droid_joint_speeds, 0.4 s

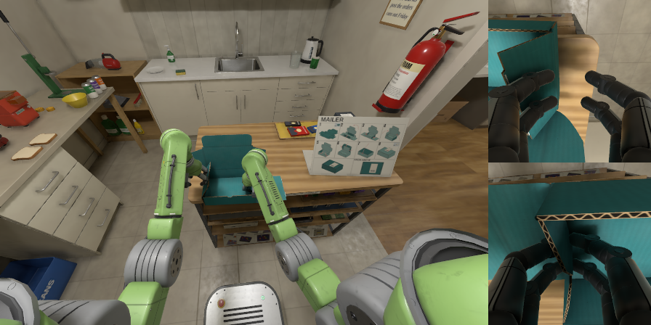R joints -16 -9 60 61 39 -125 -29, 538 -89 880, 22 -2 -98, 6 100 -1, 0, tips 19 -8 145, 18 6 145, -18 7 145, -18 -8 147. L joints -5 -15 88 44 51 -137 -35, 536 158 980, 18 0 -98, 5 100 1, 35, tips 18 26 147, 18 -26 147, -18 -23 146, -18 23 146. Torso joints 705. Base. Head -6 48. Camera 105 -8 1550, 67 -7 -74, -10 -99 0

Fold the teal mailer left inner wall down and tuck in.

[0.00, 0.00, 0.00, 0.00, 0.00, 0.00, 0.00, 1.00, 0.000, 0.000, 0.000, 0.000, 0.000, 0.000, 0.000, 0.000, 0.000, 0.000, 0.000, 0.000, -0.19, 0.00, -0.17, 0.05, -0.18, 0.21, 0.03, 0.55, 0.000, -0.001, -0.001, 0.000, -0.014, 0.000, 0.000, 0.000, 0.000, 0.000, 0.000, 0.000, 0.000, 0.000, 0.000, 0.000, 0.00, 0.00]
